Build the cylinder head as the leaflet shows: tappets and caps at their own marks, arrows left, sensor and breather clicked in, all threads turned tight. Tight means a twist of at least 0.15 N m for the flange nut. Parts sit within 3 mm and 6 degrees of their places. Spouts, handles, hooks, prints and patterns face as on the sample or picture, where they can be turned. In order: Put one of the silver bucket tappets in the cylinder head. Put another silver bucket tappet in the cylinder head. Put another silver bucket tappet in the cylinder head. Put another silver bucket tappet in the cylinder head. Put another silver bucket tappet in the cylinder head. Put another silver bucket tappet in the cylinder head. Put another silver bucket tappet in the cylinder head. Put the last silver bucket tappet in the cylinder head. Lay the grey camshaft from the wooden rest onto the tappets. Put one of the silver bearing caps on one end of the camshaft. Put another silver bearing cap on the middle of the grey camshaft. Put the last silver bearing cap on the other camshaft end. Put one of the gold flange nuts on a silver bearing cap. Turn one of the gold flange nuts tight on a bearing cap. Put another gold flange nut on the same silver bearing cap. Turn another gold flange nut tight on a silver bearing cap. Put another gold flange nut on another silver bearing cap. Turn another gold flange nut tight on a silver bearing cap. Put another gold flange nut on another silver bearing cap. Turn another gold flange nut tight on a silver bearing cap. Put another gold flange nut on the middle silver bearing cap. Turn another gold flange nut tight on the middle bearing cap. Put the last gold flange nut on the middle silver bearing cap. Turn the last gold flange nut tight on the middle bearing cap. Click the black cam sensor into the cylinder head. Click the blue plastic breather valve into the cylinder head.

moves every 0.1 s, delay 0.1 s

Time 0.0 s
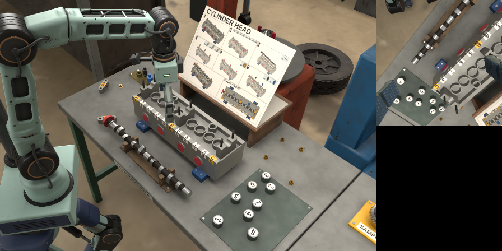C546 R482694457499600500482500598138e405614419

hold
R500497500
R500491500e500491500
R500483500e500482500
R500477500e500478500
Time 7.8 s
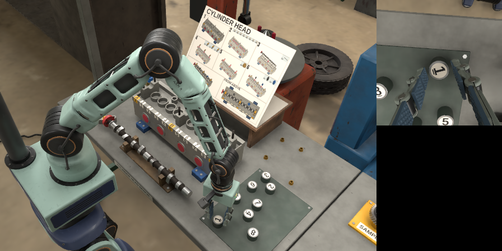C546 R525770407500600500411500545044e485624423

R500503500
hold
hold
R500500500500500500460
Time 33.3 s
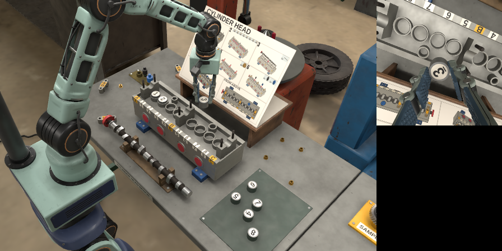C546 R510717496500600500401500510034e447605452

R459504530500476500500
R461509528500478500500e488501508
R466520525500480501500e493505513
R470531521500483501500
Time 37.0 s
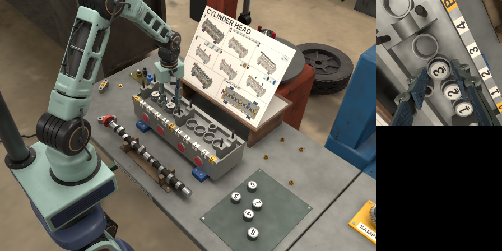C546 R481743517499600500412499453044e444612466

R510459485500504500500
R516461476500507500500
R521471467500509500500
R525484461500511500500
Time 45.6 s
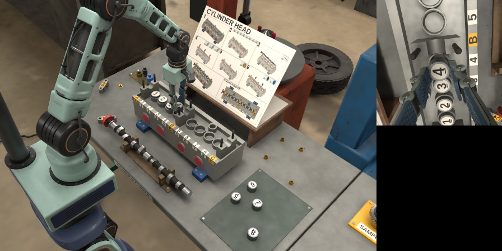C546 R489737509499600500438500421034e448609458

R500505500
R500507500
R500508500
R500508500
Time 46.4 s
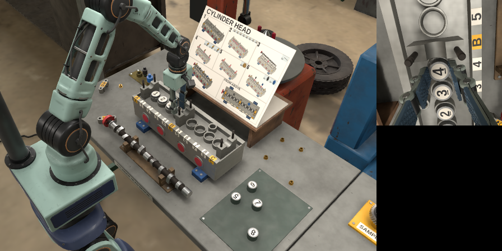C546 R489743509499600500438500421034e450611461

R500503500
hold
hold
R500500500500500500510
hold
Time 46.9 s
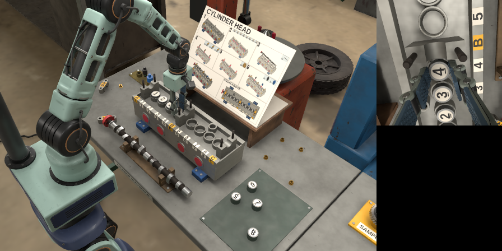C546 R489744509499600500438500421034e451612461

hold
hold
R500497500
R500490500
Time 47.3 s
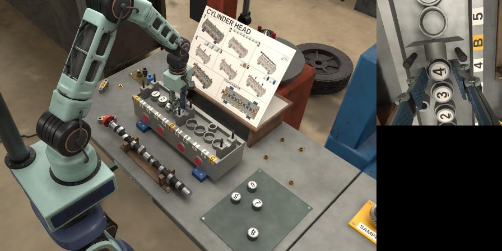C546 R489744509499600500438500421044e451612461

R500477500
R500462499
R502458495
R506463490
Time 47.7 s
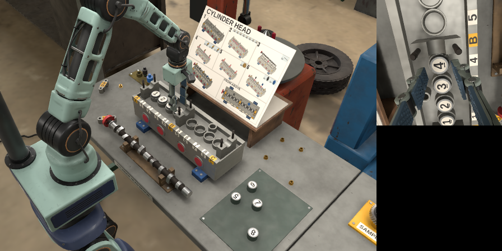C546 R489735509500600500438500421044e447608457

R513474482
R520485471
R526493461499499500500
R529497456
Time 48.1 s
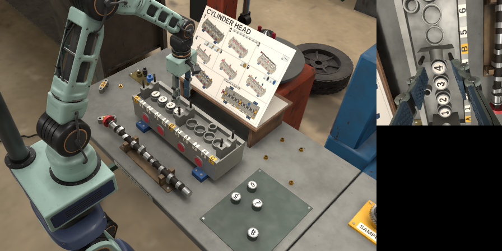C546 R494723501500600500438500421044e445603448

R530500453
R530500453
R531500453500499500500e508500489
R531500453
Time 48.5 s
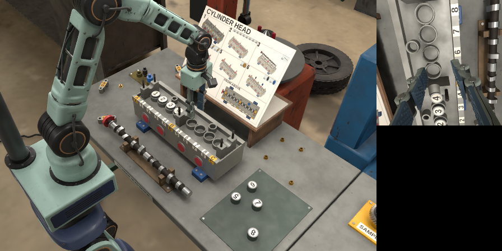C546 R507722482499600500439500421044e448602441

R530501453
R530501453
R530502454
R529504456499499499500
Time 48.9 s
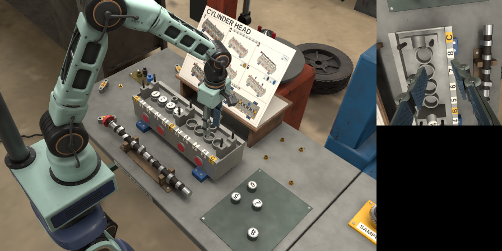C546 R518722464499600501440500420044e453602436

R526514460
R522526467
R518537473
R515544477500500500500
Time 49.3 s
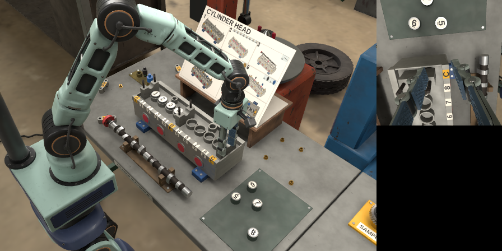C546 R531728445499600500440500420044e463606432

R513549480
R513550480
R512546482e529526498
R509542485
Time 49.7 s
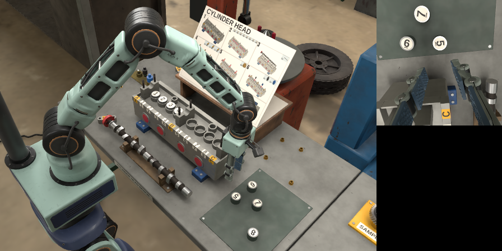C546 R538749435499600501440500420044e477617431

R506533490
R504522494
R502511498500499499500
R501504499
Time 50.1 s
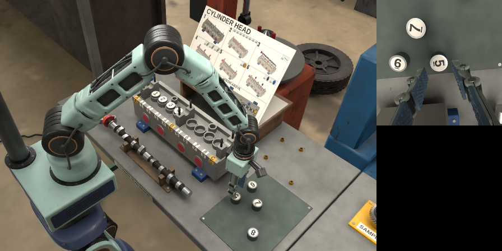C546 R541763430499600501440500420044e486626430

hold
hold
hold
R500503500
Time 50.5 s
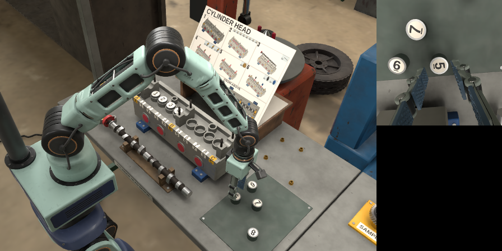C546 R541764430500600501441500419044e486627429

R500507500500501500500
R500511500
R500512500500502500500
R500511500
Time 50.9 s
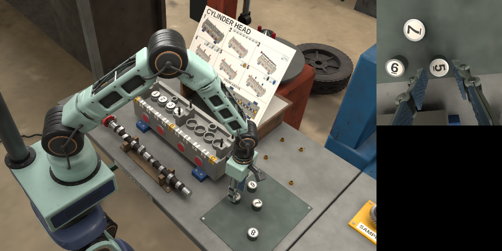C546 R541768430500600501440500420044e488628429

R500509500
R501506500
hold
R500501500
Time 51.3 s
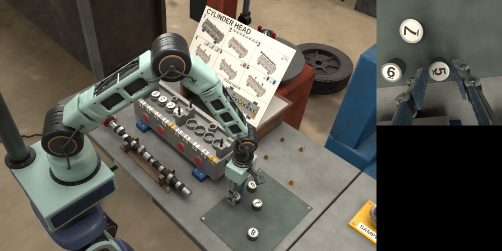C546 R541771430499600501439500421044e490631430

R500501500500500500460
R500500500500500500460
R500500500500500500460
R499500500500500500462
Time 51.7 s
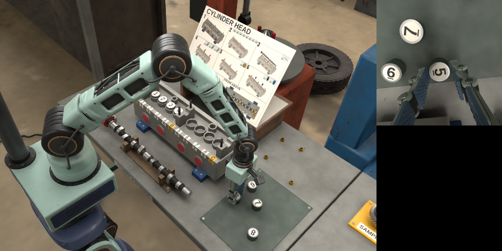C546 R541771430499600501439500421035e490631430

hold
R500500500
hold
hold
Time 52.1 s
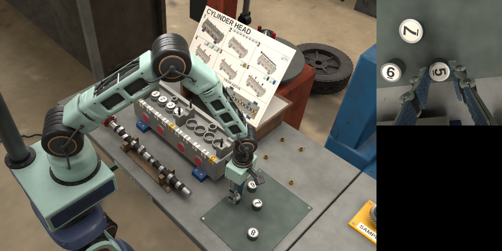C546 R541771430499600501439500421034e490631430

R500496500
R500490501500501500500
R499481502500503500500
R498472504500505500500
R495463508500510500500
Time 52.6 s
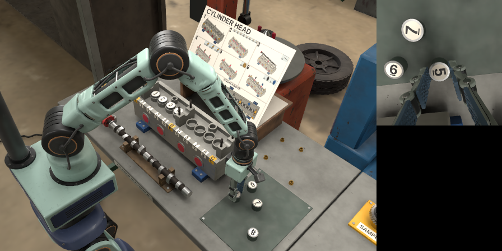C546 R541767431500600501438500422034e488628430

R492457512500517500500e473475515
R490452517500522500500
R489451519500525501500
R489450519499527501500
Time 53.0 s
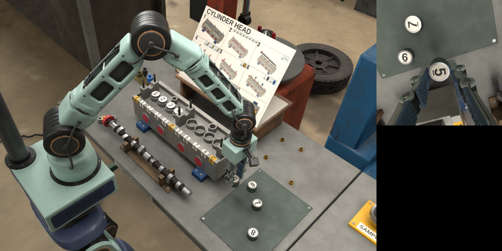C546 R539752434500600501424501435034e476617434

R488451520500528501500
R488452522500529501500
R488456522500530501500
R486467524500534501500
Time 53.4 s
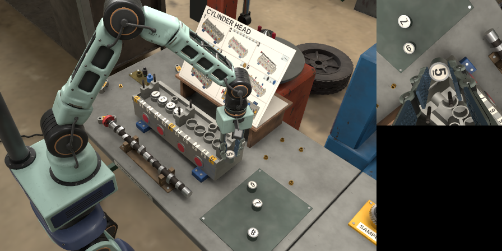C546 R533731443500600501405500470034e462608438

R484479527500537500500
R483489529500540500500
R482496530500542501500
R482500532500544501500
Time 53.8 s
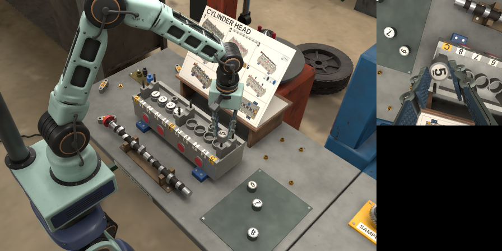C546 R526718455500600500404500529034e451603442

R483502532500544500500
R482505531500543500500e486502519
R481507531501543500500e487503521
R481509531501544500500
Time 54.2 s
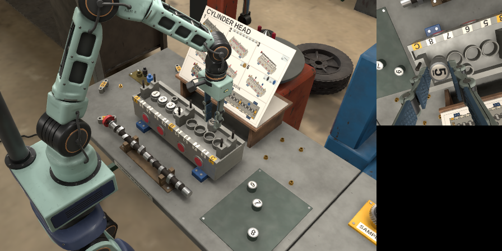C546 R518718469499600500441500581034e446604449

R482510531500544500500
R482510531500543500500
R483510531500542500500
R483513529501541500500
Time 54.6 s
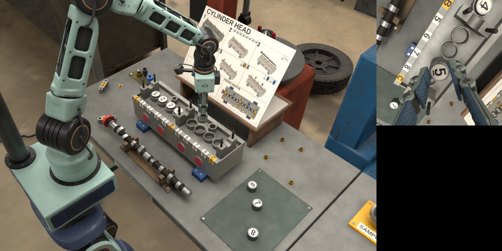C546 R511722480499600500494500600034e440606458

R484516527501538500500
R488522520500529500500
R492527514500520500500
R496523507501511500500
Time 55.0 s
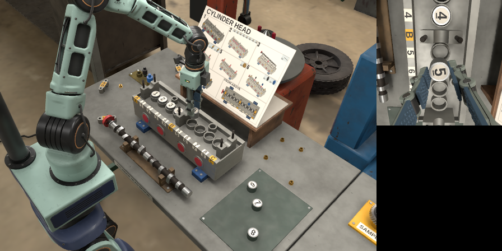C546 R503730493499600500553500585034e436611468

R498515503501505500500
R499507500
hold
R500500500500500500500
